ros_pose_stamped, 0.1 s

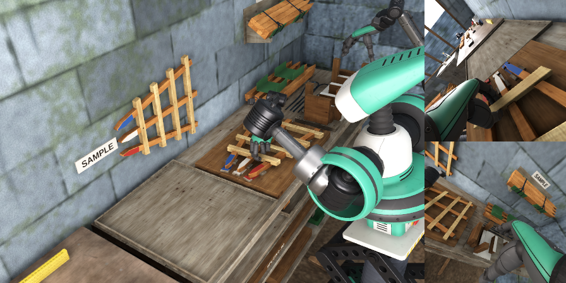R 358 -399 345, 0 0 -100, 100 0 0, 96, tips 15 -12 123, 21 106 124, 4 106 125, -13 107 122, -28 104 102. L 489 27 58, -5 -1 -100, 12 -99 0, 16, tips 16 -32 124, 23 -63 125, 6 -63 124, -10 -43 56, -22 -42 51. Base. Camera -322 1020 959, 62 -57 -54, -71 -70 -6
right_pose: {position: {x: 0.3581, y: -0.3991, z: 0.3445}, orientation: {x: -0.707, y: -0.707, z: -0.001, w: 0.000}}
right_gripper: {position: 0.0960}
right_thumb: {thumb_x: 0.0149, thumb_y: -0.0120, thumb_z: 0.1231}
right_index: {index_x: 0.0211, index_y: 0.1056, index_z: 0.1242}
right_middle: {middle_x: 0.0039, middle_y: 0.1063, middle_z: 0.1253}
right_ring: {ring_x: -0.0125, ring_y: 0.1067, ring_z: 0.1216}
right_little: {little_x: -0.0281, little_y: 0.1044, little_z: 0.1022}
left_pose: {position: {x: 0.4895, y: 0.0270, z: 0.0577}, orientation: {x: 0.998, y: 0.060, z: -0.025, w: 0.001}}
left_gripper: {position: 0.0161}
left_thumb: {thumb_x: 0.0157, thumb_y: -0.0318, thumb_z: 0.1242}
left_index: {index_x: 0.0229, index_y: -0.0632, index_z: 0.1251}
left_middle: {middle_x: 0.0057, middle_y: -0.0626, middle_z: 0.1245}
left_ring: {ring_x: -0.0100, ring_y: -0.0433, ring_z: 0.0556}
left_little: {little_x: -0.0219, little_y: -0.0420, little_z: 0.0505}
base: {forward: 0.0000, left: 0.0000, turn_left: 0.000}

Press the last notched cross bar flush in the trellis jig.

right_pose: {position: {x: 0.3578, y: -0.3986, z: 0.3447}, orientation: {x: -0.707, y: -0.707, z: -0.001, w: 0.000}}
left_pose: {position: {x: 0.4894, y: 0.0280, z: 0.0580}, orientation: {x: 0.998, y: 0.059, z: -0.025, w: 0.001}}
left_gripper: {position: 0.0012}
left_thumb: {thumb_x: 0.0175, thumb_y: -0.0608, thumb_z: 0.1112}
left_index: {index_x: 0.0210, index_y: -0.0474, index_z: 0.1193}
left_middle: {middle_x: 0.0052, middle_y: -0.0507, middle_z: 0.1190}
left_ring: {ring_x: -0.0101, ring_y: -0.0436, ring_z: 0.0555}
left_little: {little_x: -0.0213, little_y: -0.0415, little_z: 0.0508}
